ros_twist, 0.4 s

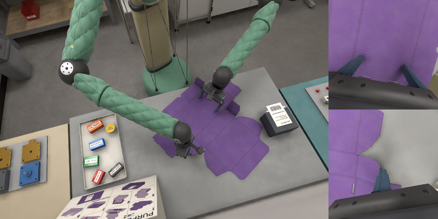R 894 -384 891, 25 3 -97, 54 -83 12, 0. L 731 -128 867, 5 -27 -96, -98 -18 0, 110. Base. Camera 1020 -512 1802, -38 16 -91, 53 84 -8

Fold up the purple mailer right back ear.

right_twist: {linear: {x: -0.017, y: 0.014, z: 0.016}, angular: {x: 0.53, y: -0.14, z: -1.04}}
right_gripper: {position: 0.000}
left_twist: {linear: {x: 0.000, y: 0.000, z: 0.000}, angular: {x: 0.00, y: 0.00, z: 0.00}}
left_gripper: {position: 0.110}
cmd_vel: {linear: {x: 0.000, y: 0.000}, angular: {z: 0.002}}
